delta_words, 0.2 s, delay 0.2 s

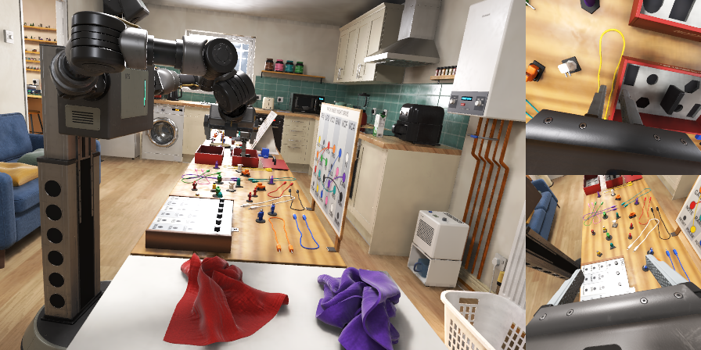R -77 138 994, -6 62 79, 100 0 8, 110. L -70 337 1854, 0 100 0, -2 0 100, 26. Base. Camera 1215, 2 23 97, 100 -10 0

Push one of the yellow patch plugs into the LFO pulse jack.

R right 0 L right 8 near 25 ccw 7
